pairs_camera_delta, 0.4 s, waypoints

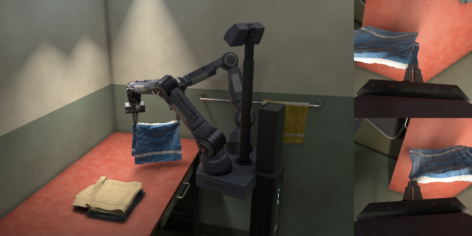R 6 -1 2062, -4 84 55, -97 9 -21, 3. L -242 21 2010, -4 84 54, -97 9 -20, 3. Base. Camera 1768, -2 -95 -32

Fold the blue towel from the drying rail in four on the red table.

R: position x=+0 y=+0 z=+1 rotation rx=+0.0 ry=-0.1 rz=+0.0 grip=-2 | L: position x=+0 y=+0 z=+0 rotation rx=-0.1 ry=-0.1 rz=+0.0 grip=-3 | base forward=-13 left=-70 turn_left=+11.3
